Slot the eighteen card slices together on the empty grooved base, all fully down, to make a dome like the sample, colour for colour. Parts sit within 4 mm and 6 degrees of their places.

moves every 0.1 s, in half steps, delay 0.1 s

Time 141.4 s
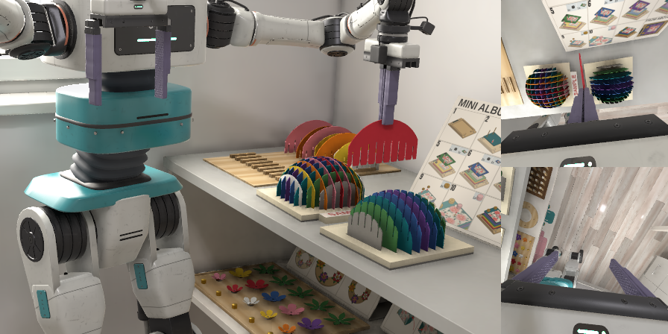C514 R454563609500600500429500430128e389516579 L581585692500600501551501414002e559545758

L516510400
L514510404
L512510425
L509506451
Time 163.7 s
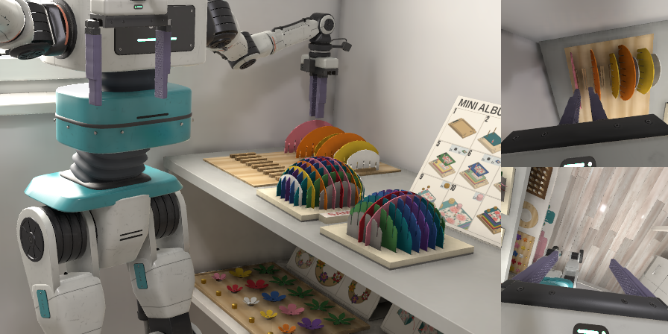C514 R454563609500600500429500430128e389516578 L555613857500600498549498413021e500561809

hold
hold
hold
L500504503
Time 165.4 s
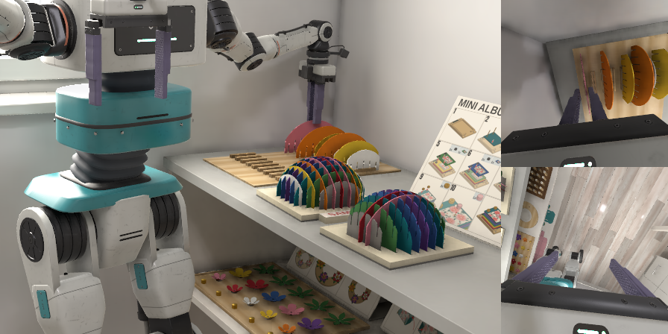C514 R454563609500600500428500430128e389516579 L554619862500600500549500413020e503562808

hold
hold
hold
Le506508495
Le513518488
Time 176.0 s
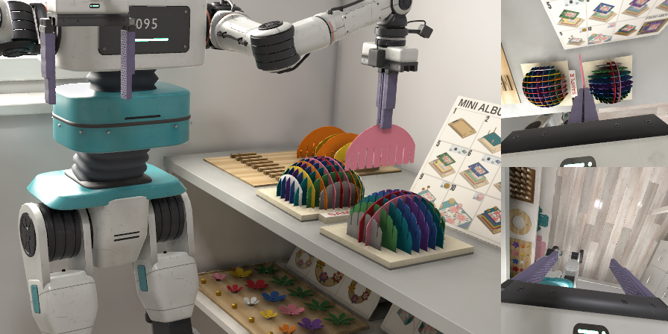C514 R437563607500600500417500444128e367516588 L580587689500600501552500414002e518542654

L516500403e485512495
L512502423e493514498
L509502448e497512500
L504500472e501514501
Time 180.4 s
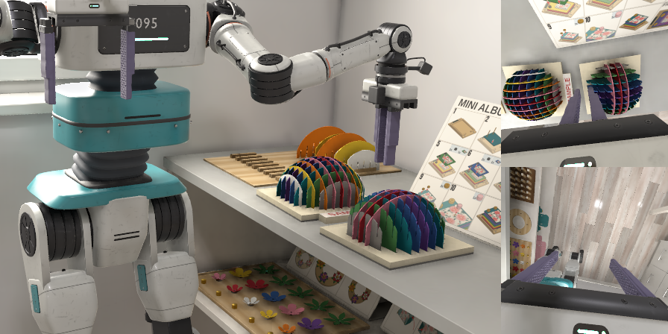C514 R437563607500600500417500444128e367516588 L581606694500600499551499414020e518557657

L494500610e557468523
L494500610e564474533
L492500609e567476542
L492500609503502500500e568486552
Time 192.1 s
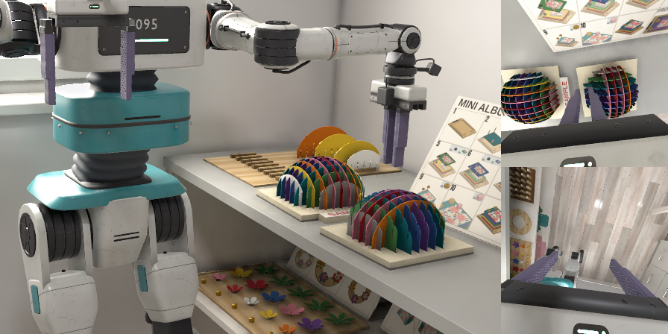C514 R437563607500600500417500444128e367516588 L585606692500600499551499414020e520541655

L485502607
L484500606
L484500606
L484500606
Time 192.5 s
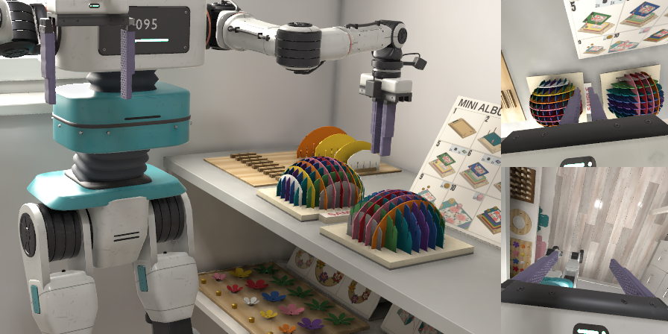C514 R437563607500600500417500444128e367516588 L582606716500600499550499414020e531542661

L484502606
L485502607503502500500
L484502608
L484502606e560494576
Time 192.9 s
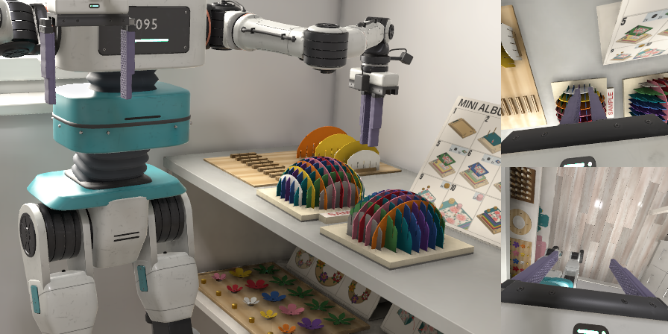C514 R437563607500600500417500444128e367516588 L579606740500600499550499413020e545542673

L484504606
L484506606
L485506607500502500500
L485506607
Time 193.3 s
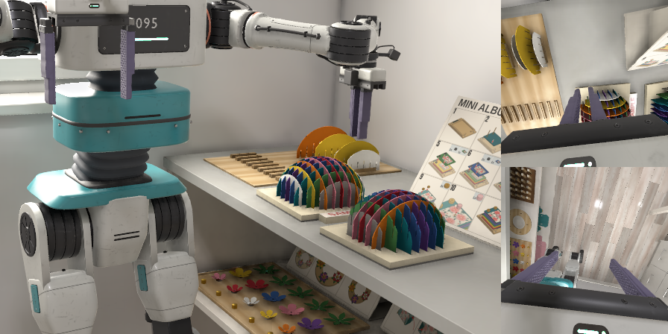C514 R437563607500600500417500444128e367516588 L575607764500600500550500413020e558542691

L484508606
L484510606
L484510606
L484510606
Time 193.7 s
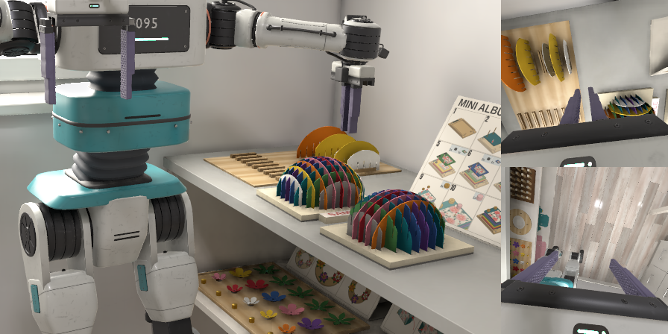C514 R437563607500600500417500444128e367516588 L572609788500600499549499413020e566542714

L485510604
L485510607503502500500
L485510607
L485510607
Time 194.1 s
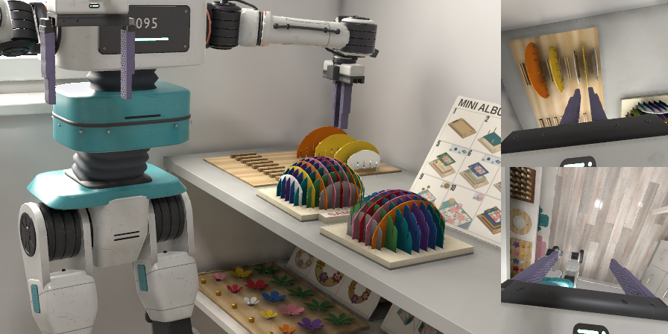C514 R437563607500600500417500444128e367516588 L569611812500600499548499412020e566542737

L485510604
L485510604
L487510597
L490508578
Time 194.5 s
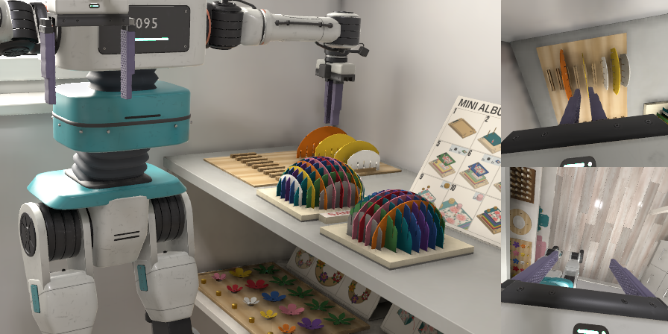C514 R437563607500600500417500444128e367516588 L565613835499600499548500412020e559541761

L494506552
L499502525
hold
L503500500501500499500
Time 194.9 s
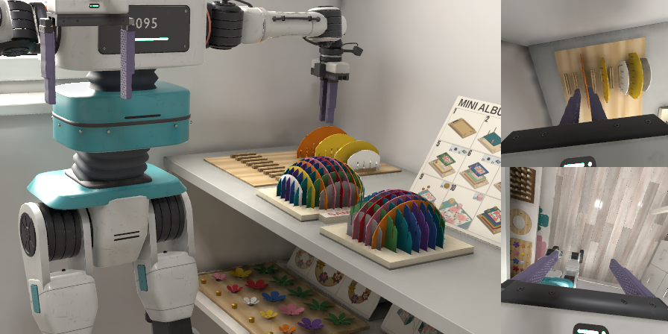C514 R437563607500600500417500444128e367516588 L563614848500600499548500412020e551539774

hold
L500502500
L501514499
L500526497
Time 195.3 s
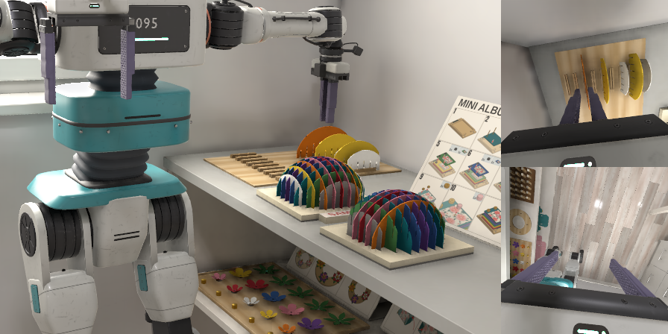C514 R437563607500600500417500444128e367516588 L564615848500600500548500412020e551539774

L500526500
L500520500
L500510500
hold
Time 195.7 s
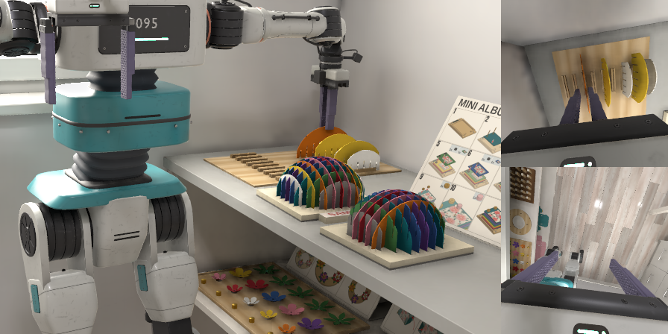C514 R437563607500600500417500444128e367516588 L564620847500600500548500412020e551540775

hold
L500500500500500500480
hold
hold
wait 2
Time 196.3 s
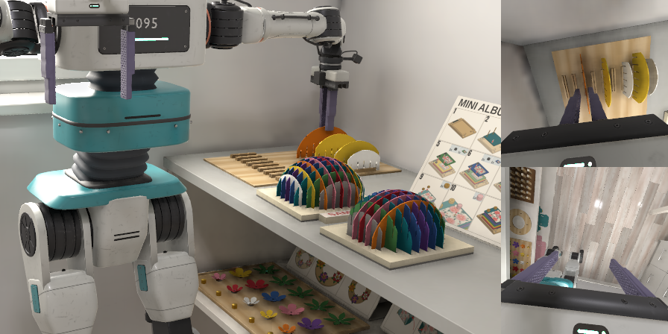C514 R437563607500600500417500444128e367516588 L564620847500600500548500412012e551540775

hold
hold
hold
L500470500
L500436500
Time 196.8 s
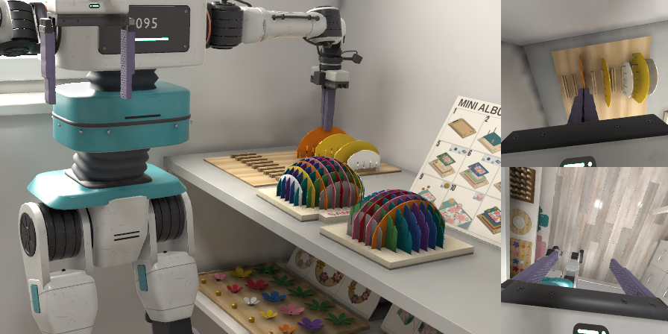C514 R437563607500600500417500444128e367516588 L564619847500600500548500412002e551540775

L500412500
L500400500
L500396500
L500398494
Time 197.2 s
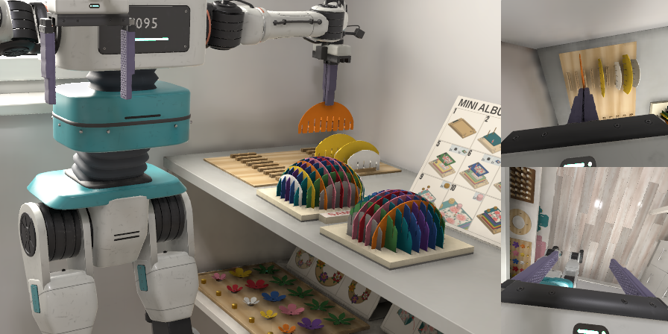C514 R437563607500600500417500444128e367516588 L564599847500600500548500412002e552539773

L502408476
L504422461
L504448452499500499500
L504472449
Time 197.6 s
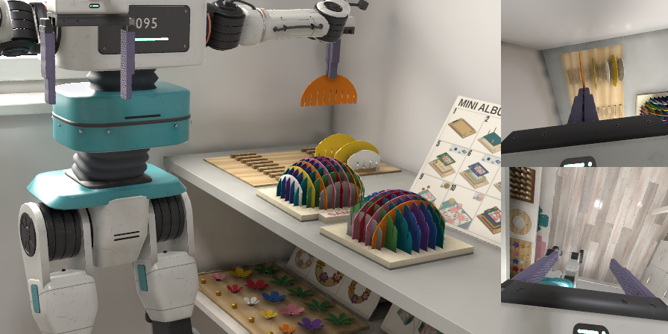C514 R437563607500600500417500444128e367516588 L564580841500600501548501412002e553538772

L504482452
Re500500500 L504484449e524500458
L507484428e536492433
Re500498500 L509486404499498501500e541488407
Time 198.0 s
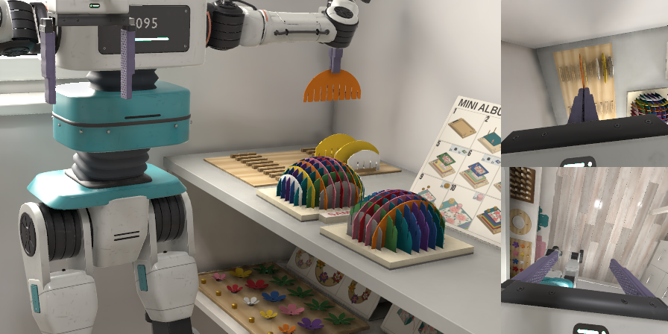C514 R437563607500600500417500444128e367516588 L565576830501600500548500412002e558540763

Re499500501 L511492394e538480391
L511496391e529470385
Re501504499 L509498393e518462382
L508502391e507466381
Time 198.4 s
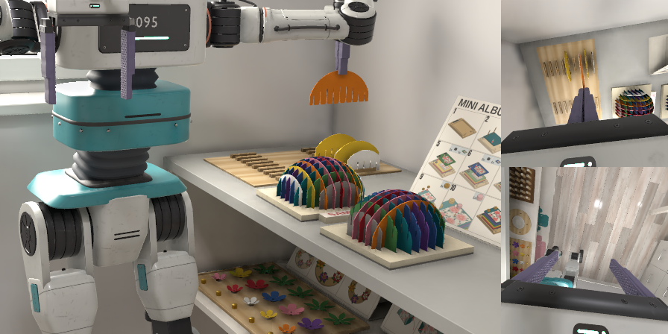C514 R437563607500600500417500444128e367515588 L568574806501600501549500413002e566535739

L508504391e498486390
L509506393e492508398
L511510394499498501500
L511512394
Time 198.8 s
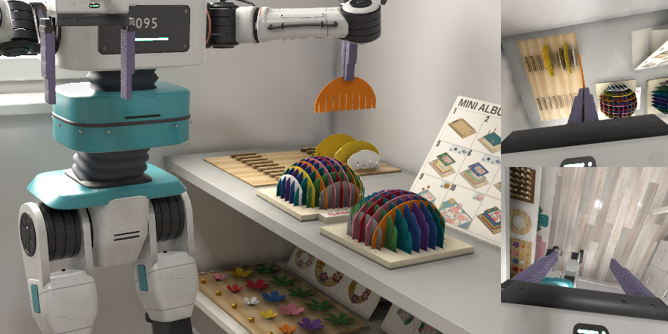C514 R437563607500600500417500444128e367516588 L570575782501600501549500413002e566532714

L509514393
L509514393
L511514394
L511514394499498501500
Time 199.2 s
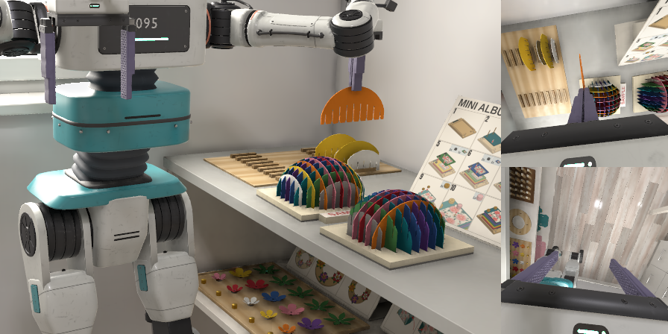C514 R437563607500600500417500444128e367516588 L572578759501600501549500413002e559537692

L511512394
L511512394
L511512394
L511512394
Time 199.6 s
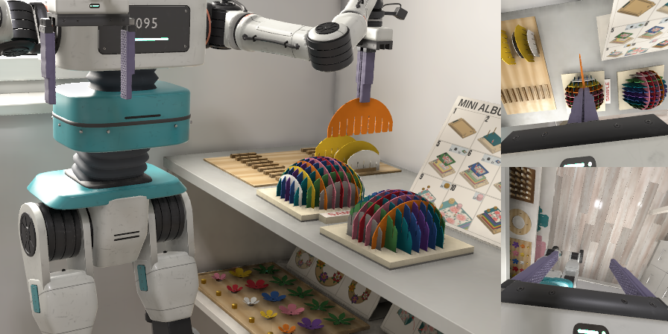C514 R437563607500600500417500444128e367516588 L574581735501600501550500414002e546543674

L511512394
L511512394497498500500
L511512394
L513512394
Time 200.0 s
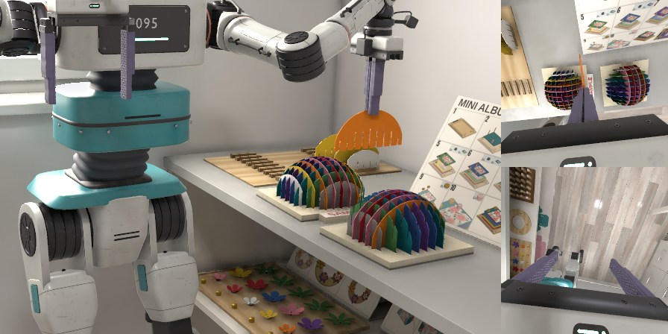C514 R437563607500600500417500444128e367516588 L576584711500600500551500414002e531547662

L511512394
L511512394
L512512396
L512510401
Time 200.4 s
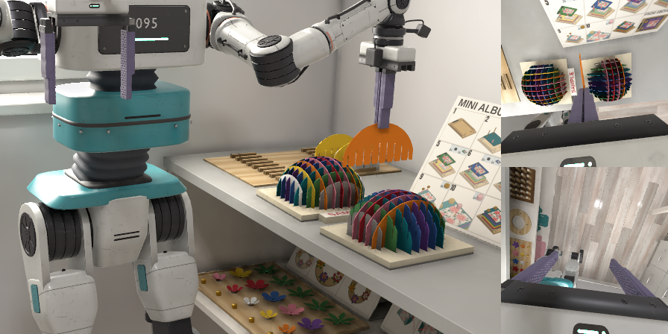C514 R437563607500600500417500444128e367516588 L578587687500600500551500414002e518549655

L510508422e482510495
L506506445e493522501
L502504473e500516503
L502500493
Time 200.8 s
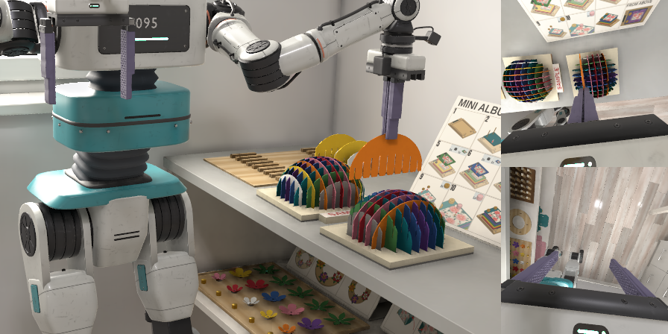C514 R437563607500600500417500444128e367516588 L579589672500600501551500414002e513551654

hold
hold
L500520500e497520503
L499540501e496540507
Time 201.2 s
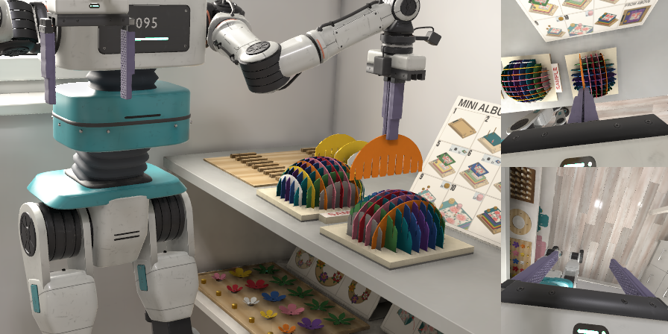C514 R437563607500600500417500444128e367516588 L579589671500600500551500414002e513552654

L500550503e497548511
L501554501e495550513
L500556500e494550514
L500554500e494550517
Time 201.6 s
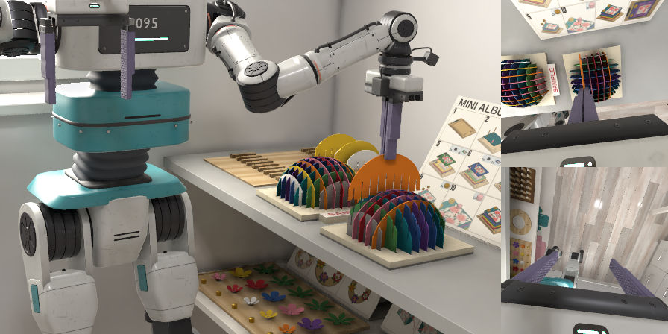C514 R437563607500600500417500444128e367516588 L579601672500600500551500414002e512562656

L501550499e495546518
L501544499e495542518
L500534500
L500524500
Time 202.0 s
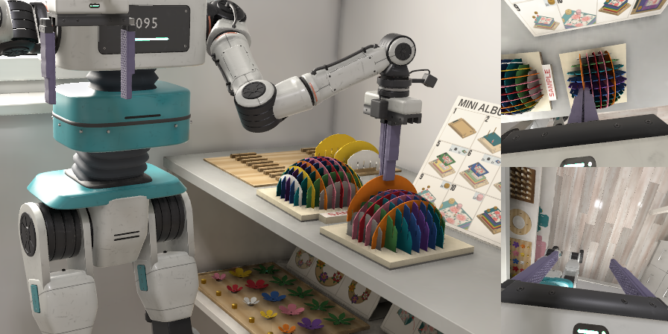C514 R437563607500600500417500444128e367516588 L579611672500600500551500414002e511572660

L499512499
L500504500
hold
hold
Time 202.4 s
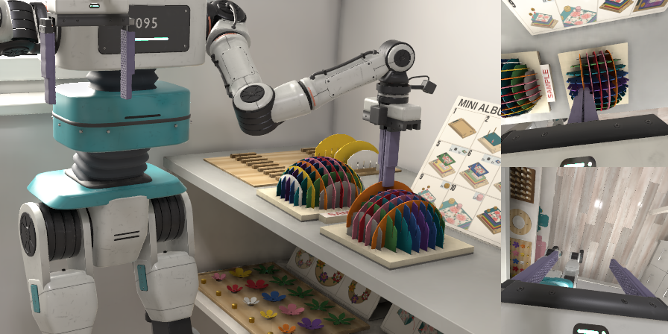C514 R437563607500600500417500444128e367516588 L579613672500600500551500414002e510574661

hold
L500500500500500500510
L500500500500500500508
hold
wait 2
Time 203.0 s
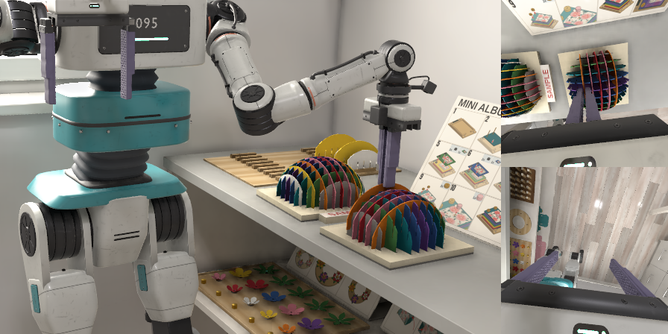C514 R437563607500600500417500444128e367516588 L579614672500600500551500414012e511574661

hold
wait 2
L499478501
L498458510500500500509e510476490
L500462538e514474492
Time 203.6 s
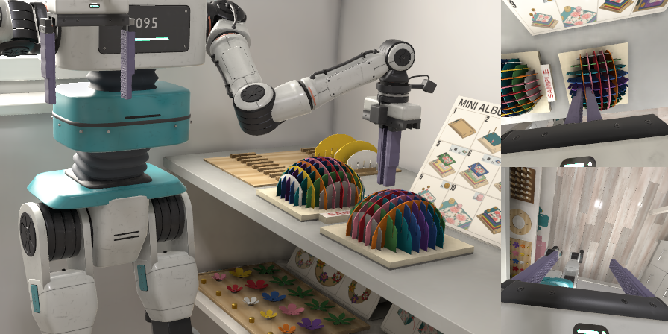C514 R437563607500600500417500444128e367516588 L579612672500600500551500414009e511573661

L501480571e521480499
L501492592e527476499
L502498602e533464497
L501500603e540452498
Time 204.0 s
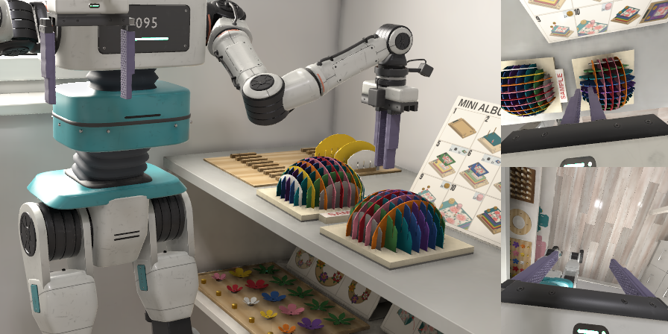C514 R437563607500600500417500444128e367516588 L580606685500600499551499414018e515567659

L502500605e544450503
L502500605e549446509
L501500606503502500500e556440516
L501500606e563438526
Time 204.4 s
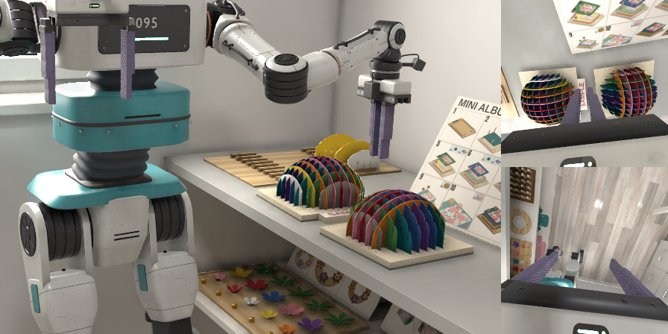C514 R437563607500600500417500444128e367516588 L580606708500600499551499414018e526556660

L501500606e567458539
L502500605
L502502605
L502502605503502500500
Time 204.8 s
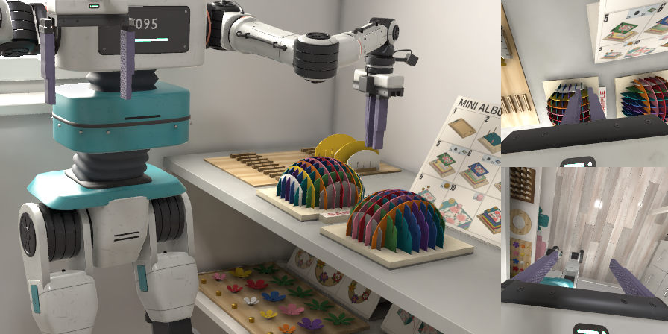C514 R437563607500600500417500444128e367516588 L581606732500600499550499413018e541547669

L502502605
L502506605
L501510603
L502512602
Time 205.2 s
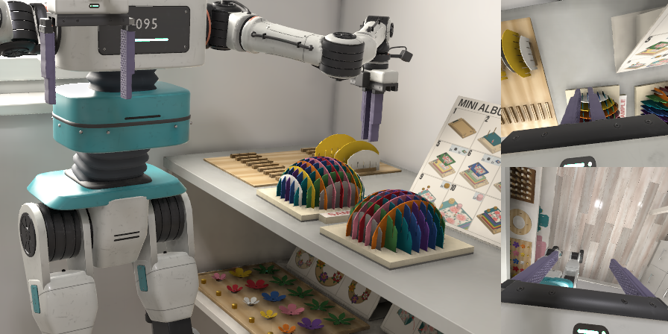C514 R437563607500600500417500444128e367516588 L581607755500600500549500413018e555548686

L502514602500502500500
L502516602
L501518603
L502520602
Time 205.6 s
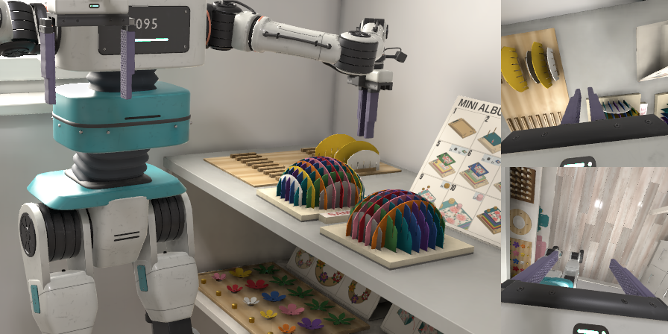C514 R437563607500600500417500444128e367516588 L582610778500600499548499412018e564549706

L502520602
L502520599
L503520593503502497500
L502516572
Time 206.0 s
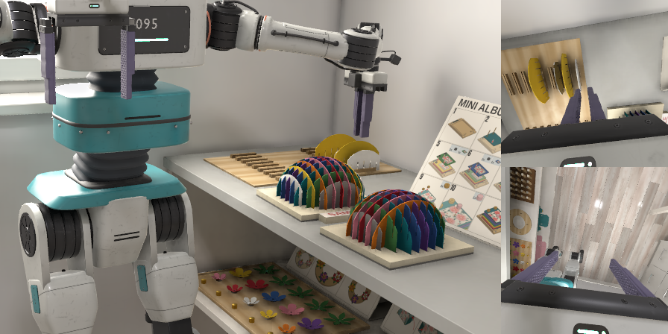C514 R437563607500600500417500444128e367516588 L583615801499600499548499412018e566549728

L503510547
L502506523
hold
hold
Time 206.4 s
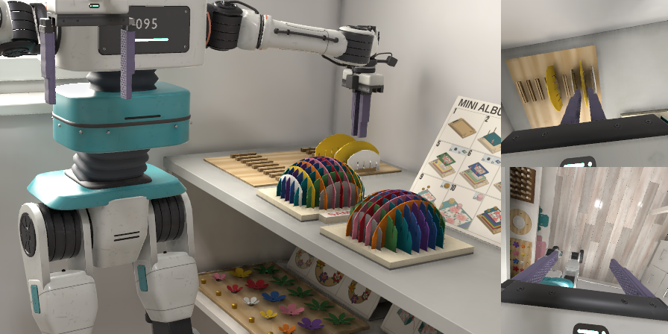C514 R437563607500600500417500444128e367516588 L583617812500600499548499412018e565548740

hold
hold
L501514499
L501526499
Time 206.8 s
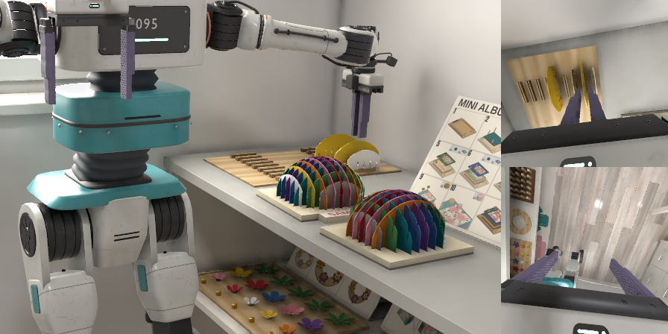C514 R437563607500600500417500444128e367516588 L583617812501600500548500412018e565548739

L500526500
L500520500
hold
hold
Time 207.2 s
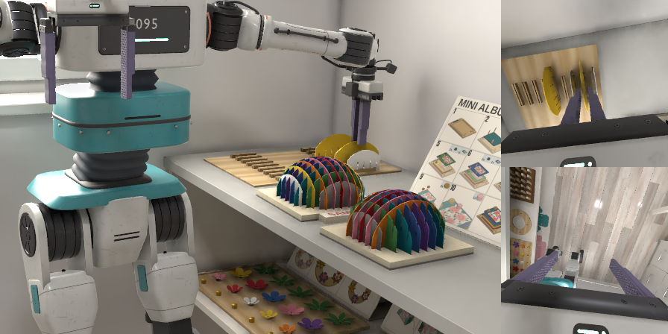C514 R437563607500600500417500444128e367516588 L583622812501600500548500412018e565549740

hold
L500500500500500500482
hold
hold
hold
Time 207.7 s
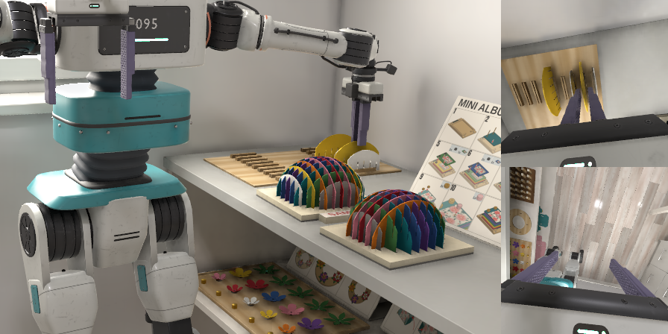C514 R437563607500600500417500444128e367516588 L583623812501600500548500412015e565549739

hold
hold
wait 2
L500470500
L500438500
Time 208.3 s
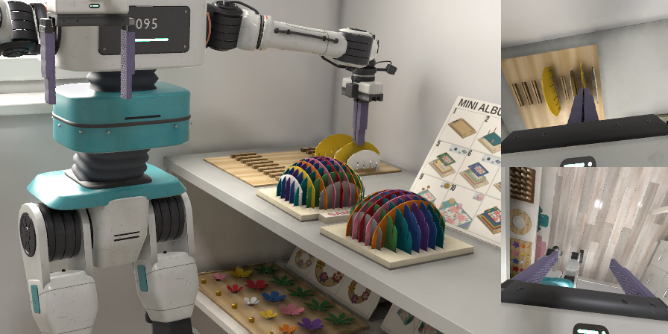C514 R437563607500600500417500444128e367516588 L583622812501600500548500412002e565549740

L499414499
L499402499
L500396500
L500398494e501466513
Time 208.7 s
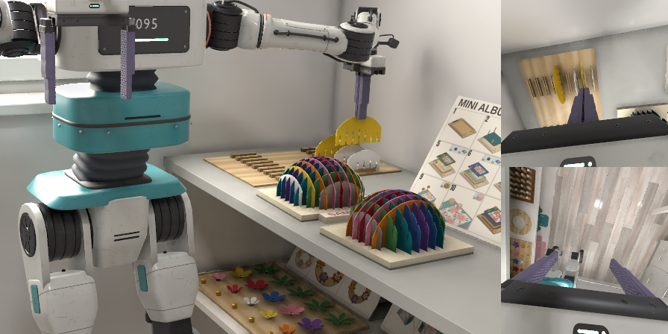C514 R437563607500600500417500444128e367516588 L583602812501600500548500412002e566546739

L501408477e505454490
Re500500500 L503420456499498501500e507444466
L505440429e506442437
L506456410e501440411
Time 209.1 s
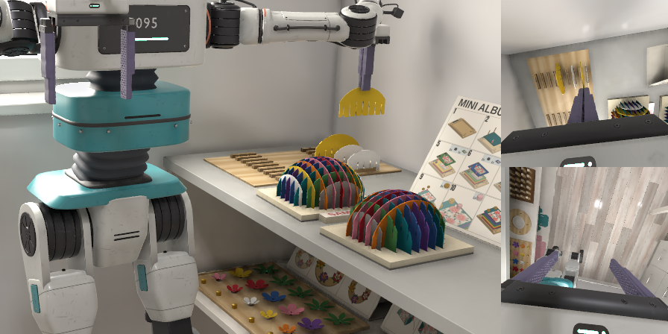C514 R437563607500600500417500444128e367516588 L584582805500600500548500412002e566537737

L508472400e493440399
L506484395e482440393
L505494394e475454397
L508496394e473482404
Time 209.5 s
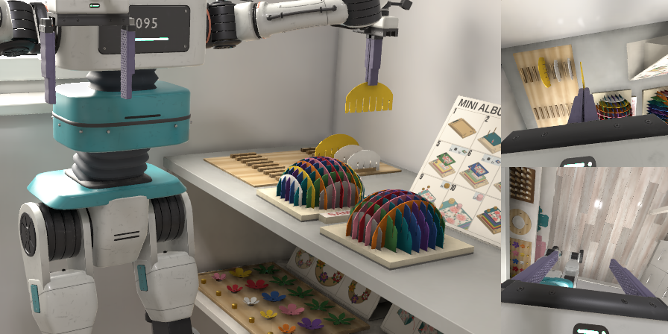C514 R437563607500600500417500444128e367516588 L585577783501600500548500412002e565524714

L508500394499498501500e472504409
L508504394
L509508393
L508510394e454498422
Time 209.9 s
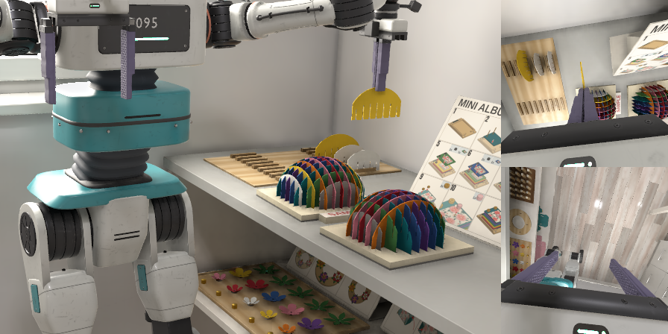C514 R437563607500600500417500444128e367516588 L586577759500600500549500413002e558523693

L508510394e446486425
L508510394e446498430
L508512394500498500500e447510437
L508512394e447516443
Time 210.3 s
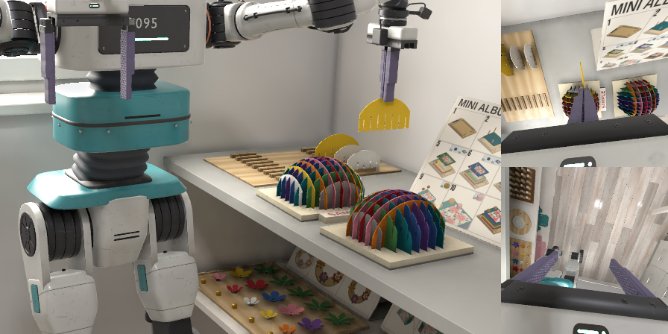C514 R437563607500600500417500444128e367516588 L588580735500600500550500413002e546523676

L508512394
L509512396
L509514396
L508514394497498500500
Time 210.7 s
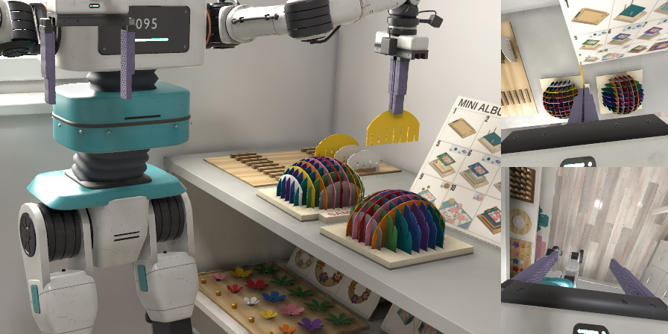C514 R437563607500600500417500444128e367516588 L589583711500600501550500413002e534527664

L508514394
L508512394
L508512394
L508512394e469504485
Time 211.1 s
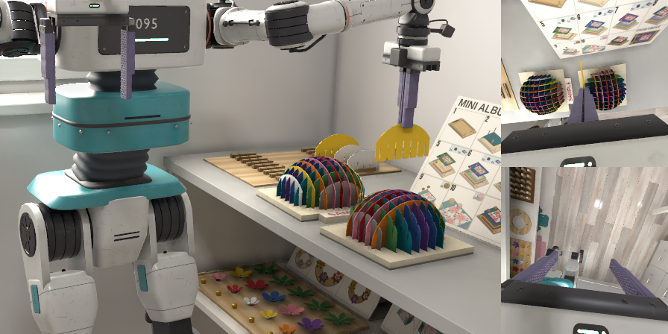C514 R437563607500600500417500444128e367516588 L591586688500600500551500414002e524531658

L509514396e479502489
L509512396e485504492
L508514397e490504495
L507512403499498499500
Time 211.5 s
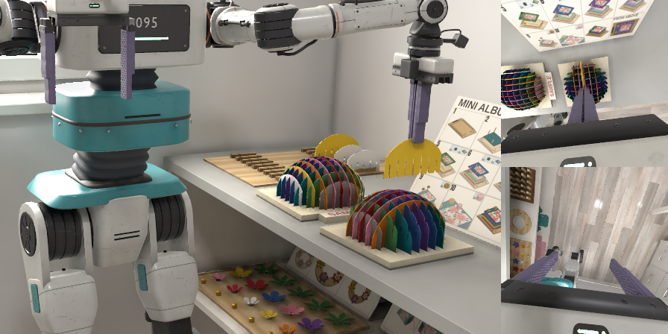C514 R437563607500600500417500444128e367516588 L592589664500600500551500414002e519532655

L505508424
L503506451
L502504476
L502500493
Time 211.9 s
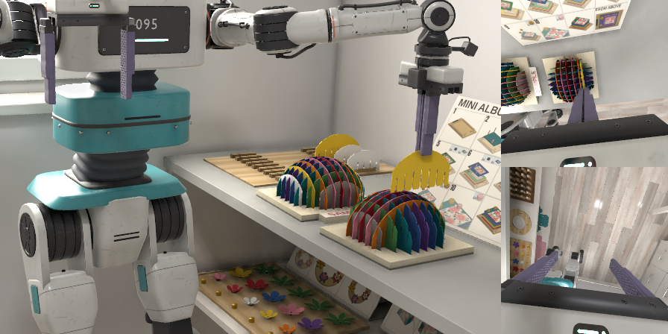C514 R437563607500600500417500444128e367516588 L593591649500600501552500414002e518534655

hold
hold
hold
L501520501
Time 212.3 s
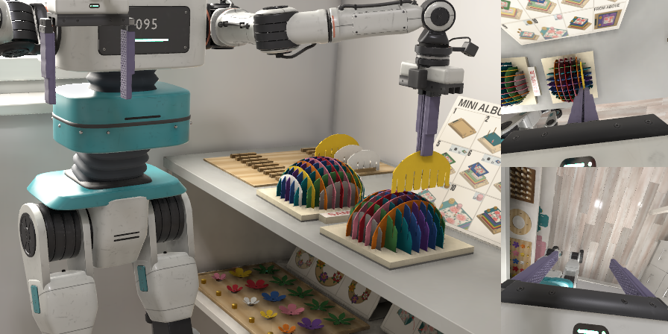C514 R437563607500600500417500444128e367516588 L593591649500600500552500414002e518534655

L501540501
L501550499
L501552499
L500552500
